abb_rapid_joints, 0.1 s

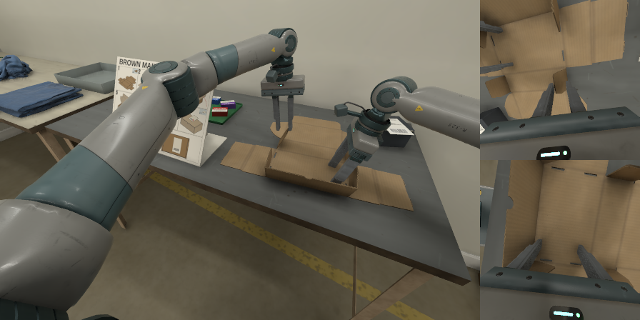R joints 94 28 -87 89 -81 84 -29, 654 -78 17, 0 21 -98, 100 0 0, 92. L joints 98 15 -87 52 -79 93 -142, 776 103 79, 0 -17 -99, -1 99 -17, 31. Torso joints 501. Base. Head 20 39. Camera 133 30 437, 73 27 -63, 35 -94 0
T_ROB_R: MoveAbsJ [93.8,28.0,-87.4,89.2,-81.0,83.6,-29.0], vmax, fine, tool0;
T_ROB_R: g_MoveTo 92.4;
T_ROB_L: MoveAbsJ [98.4,15.2,-86.7,51.7,-79.3,93.1,-141.8], vmax, fine, tool0;
T_ROB_L: g_MoveTo 30.7;
Set_torso [500.7];
Set_base [0.0,0.0,0.0];
Set_head [20.5,39.0];

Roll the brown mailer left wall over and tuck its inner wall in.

T_ROB_R: MoveAbsJ [92.8,28.1,-87.9,89.4,-81.8,82.6,-28.9], vmax, fine, tool0;
T_ROB_L: MoveAbsJ [101.4,10.6,-90.2,46.4,-82.9,96.6,-143.3], vmax, fine, tool0;
T_ROB_L: g_MoveTo 43.0;
Set_torso [499.7];
